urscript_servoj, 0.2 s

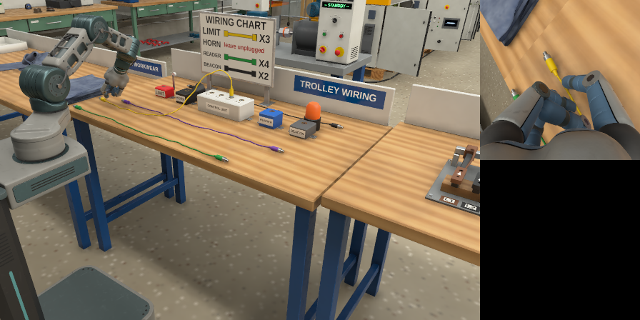R joints -43 34 51 76 -46 35 134, 632 392 899, 2 60 -80, -3 -80 -60, 0, tips 0 21 129, 18 0 157, 0 -19 96, -18 0 158. Torso joints 593. Base. Camera -477 -1098 1468, 73 50 -46, 57 -82 0
servoj([-0.7454, 0.5911, 0.8954, 1.3263, -0.7973, 0.6106, 2.3384])
rq_move(255)
set_thumb([0.000, 0.021, 0.129])
set_index([0.018, 0.000, 0.157])
set_middle([0.000, -0.019, 0.096])
set_ring([-0.018, 0.000, 0.158])
set_torso([0.593])
set_base([0.000, 0.000, 0.0000])

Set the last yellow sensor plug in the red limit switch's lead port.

servoj([-0.7529, 0.5963, 0.8965, 1.3369, -0.7897, 0.5948, 2.3257])
set_thumb([0.000, 0.028, 0.121])
set_middle([0.000, -0.023, 0.099])
set_base([0.000, 0.000, -0.0001])
